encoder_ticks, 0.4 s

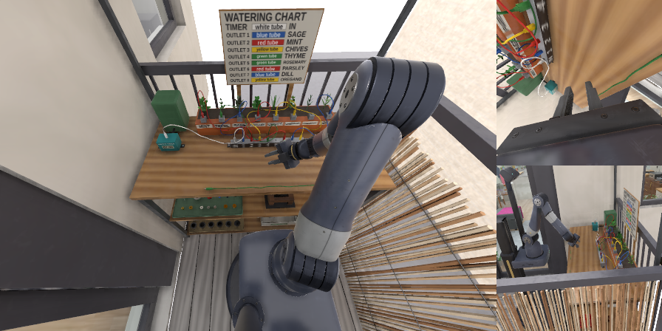R joints 19 33 110 64 53 -18, 462 36 119, 31 66 -69, -63 -40 -67, 26. Torso joints 530. Base. Camera 13 150 697, 58 -3 -81, -4 -100 0
2259,2423,3300,2780,2655,1844,26,530,0,0,2048

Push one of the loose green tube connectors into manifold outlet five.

2058,2449,3336,2852,2601,2188,26,530,0,0,2048
